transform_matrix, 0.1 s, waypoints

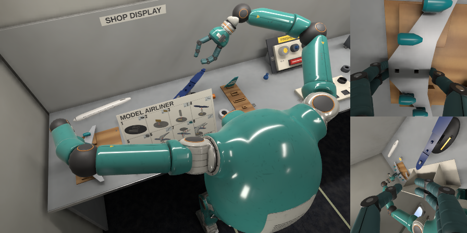R 456 33 338, -4 73 -68, -43 -63 -65, 26, tips 0 -22 146, 12 20 146, -12 20 147. L 348 670 28, 0 0 -100, -1 -100 0, 79, tips 0 50 146, 12 -46 147, -12 -46 146. Base. Camera -244 383 930, 58 -18 -80, -34 -94 -3
right matrix: 0.903 -0.428 -0.043 0.456 -0.262 -0.626 0.735 0.033 -0.341 -0.652 -0.677 0.338; gripper: 0.026; thumb: 0.000 -0.022 0.146; index: 0.012 0.020 0.146; middle: -0.012 0.020 0.147
left matrix: 1.000 -0.013 -0.004 0.348 -0.013 -1.000 0.003 0.670 -0.004 -0.003 -1.000 0.028; gripper: 0.079; thumb: 0.000 0.050 0.146; index: 0.012 -0.046 0.147; middle: -0.012 -0.046 0.146
base: 0.000 0.000 0.000

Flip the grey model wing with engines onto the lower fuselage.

right matrix: 0.899 -0.435 -0.046 0.455 -0.267 -0.629 0.730 0.033 -0.346 -0.644 -0.682 0.338; index: 0.012 0.021 0.147; middle: -0.012 0.021 0.147
left matrix: 1.000 -0.008 -0.011 0.348 -0.008 -1.000 -0.009 0.670 -0.010 0.009 -1.000 0.043; gripper: 0.065; thumb: 0.000 0.018 0.141; index: 0.012 -0.022 0.144; middle: -0.012 -0.021 0.143
